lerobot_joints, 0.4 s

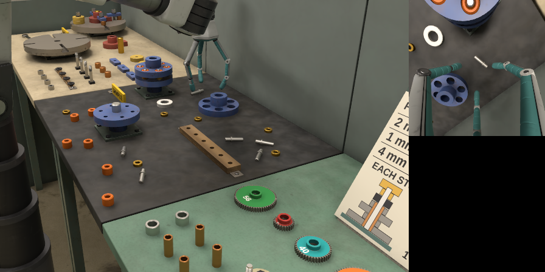R joints 69 7 -76 64 65 -92 56, 670 7 42, -1 -3 -100, 100 -3 -1, 89, tips 0 -50 200, 43 25 200, -46 27 200. Torso joints 437. Base. Camera -303 -942 524, 64 63 -44, 70 -71 1
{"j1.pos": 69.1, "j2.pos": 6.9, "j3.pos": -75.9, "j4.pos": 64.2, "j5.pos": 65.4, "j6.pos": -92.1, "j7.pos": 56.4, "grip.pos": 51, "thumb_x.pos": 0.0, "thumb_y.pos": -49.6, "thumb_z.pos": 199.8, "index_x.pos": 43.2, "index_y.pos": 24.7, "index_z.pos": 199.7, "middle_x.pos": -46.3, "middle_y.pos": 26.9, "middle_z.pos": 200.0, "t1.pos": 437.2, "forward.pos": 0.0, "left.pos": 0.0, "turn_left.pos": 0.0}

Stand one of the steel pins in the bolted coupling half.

{"j1.pos": 68.7, "j2.pos": 3.3, "j3.pos": -74.9, "j4.pos": 59.6, "j5.pos": 64.3, "j6.pos": -90.6, "j7.pos": 63.4, "grip.pos": 29, "thumb_x.pos": 0.0, "thumb_y.pos": -28.8, "thumb_z.pos": 167.5, "index_x.pos": 25.5, "index_y.pos": 14.5, "index_z.pos": 168.3, "middle_x.pos": -29.0, "middle_y.pos": 16.6, "middle_z.pos": 175.6, "t1.pos": 437.2, "forward.pos": -0.1, "left.pos": -0.1, "turn_left.pos": 0.0}
